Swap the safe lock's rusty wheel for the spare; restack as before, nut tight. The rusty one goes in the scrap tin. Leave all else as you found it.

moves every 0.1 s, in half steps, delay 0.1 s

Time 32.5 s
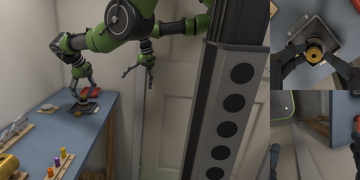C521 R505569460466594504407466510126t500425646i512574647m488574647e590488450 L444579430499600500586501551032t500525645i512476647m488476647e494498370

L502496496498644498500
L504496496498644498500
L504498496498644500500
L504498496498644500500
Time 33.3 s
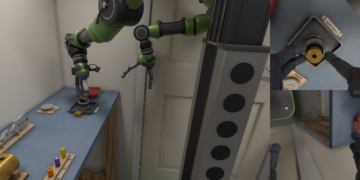C521 R505569460466594504407466510126t500425646i512574647m488574647e590488450 L444579430500600501543501410033t500525645i512475647m488476647e489490385

L500498496498644500500
L500498496498644500500
L500498496500644502500
L500498496500644502500
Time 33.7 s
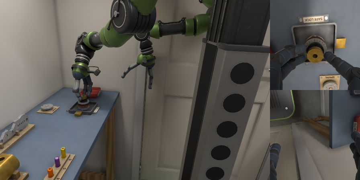C521 R505569460466594504407466510126t500425646i512574647m488574647e590488450 L444579430501600501462501407033t500526645i512475647m488476647e498496380

L500498496500644502500
L500498498500644502500
L500498498500642502500
L500498500502630502500
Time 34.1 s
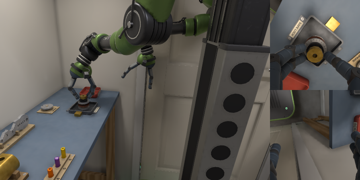C521 R505569460466594504407466510126t500425646i512574647m488574647e590488450 L443579430502600500403501475033t500526645i512475647m488476647e509503365

L498498500502614502500
L498498500502576502500
L498498500502540502500
hold
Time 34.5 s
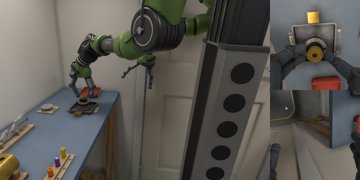C521 R505569460466594504407466510126t500425646i512574647m488574647e590488450 L443579430501600499405501531033t500526645i512475647m488476647e512504359

hold
hold
hold
L502500498500498500500t500493501i500505500m500505500
L502500498500496500500t500491501
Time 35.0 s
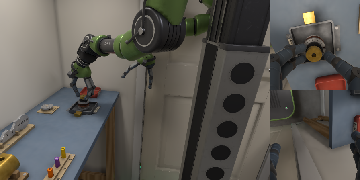C521 R505569460466594504407466510126t500425646i512574647m488574647e590488450 L443579430500600500407500537033t500525645i512476647m488476647e513504359

L502500498500494500500t500496500i500505500m500505500
L502500498500492500500i500505500m500505500
L502500498500490500500t500497499i500501500m500501500
L500500498500482500500t500490497i500505498m500504498
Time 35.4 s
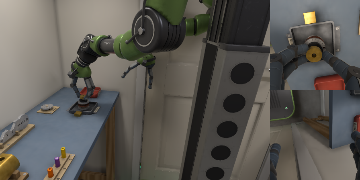C521 R505569460466594504407466510126t500425646i512574647m488574647e590488450 L443579430500600500406500535025t500521646i512480647m488480647e513504359

L500500498500458500500t500483494i500509496m500509496
L502500498500430500500t500480492i500513495m500512495
L502498496500398500500
L504498496500376500500
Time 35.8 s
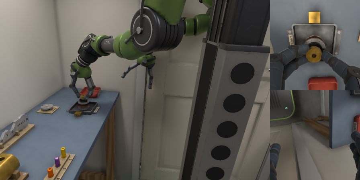C521 R505569460466594504407466510126t500425646i512574647m488574647e590488450 L443579430501600500401501515021t500519645i512481646m488481646e512504361

L504498496500362502500t500482493m500511497
L504498496498356502500
L504498498498356502500
L506498499498354500500
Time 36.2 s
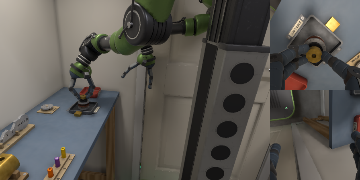C521 R505569460466594504407466510126t500425646i512574647m488574647e590488450 L443579430501600501417501444021t500519645i512481646m488482646e506501371

L506498499498354500500
L506496499498354498500
L506496501498356498500
L506498501498356498500
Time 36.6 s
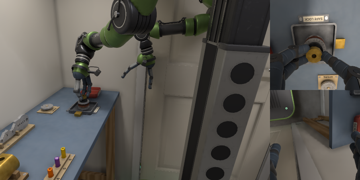C521 R505569460466594504407466510126t500425646i512574647m488574647e590488450 L444579430499600501496501400021t500519645i512482646m488482646e493493383

L504498500498356498500
L504496500500354498500
L504496502500354498500
L504498502500354498500
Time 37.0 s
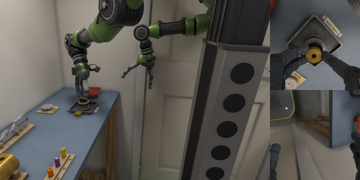C521 R505569460466594504407466510126t500425646i512574647m488574647e590488450 L444579430499600500563501422020t500519645i512482646m488481646e488490385

L502498502502356498500
L502498502502356498500
L502498502502356498500
L502498502502356498500
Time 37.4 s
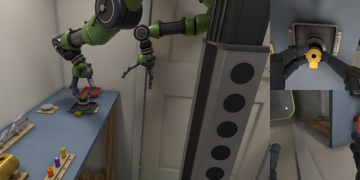C521 R505569460466594504407466510126t500425646i512574647m488574647e590488450 L444579430499600499600501494020t500519645i512482646m488481646e488493378

L500498502502356498500
L500498500502356498500
L500498500502356500500m500513495
L500498500502356500500
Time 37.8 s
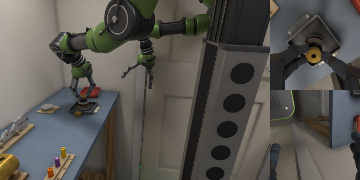C521 R505569460466594504407466510126t500425646i512574647m488574647e590488450 L444579431500600499571501570020t500518645i512481646m488481646e497500367

L500498498502356500500
L500498498502358500500
L500498498502370502500
L500498498502390502500
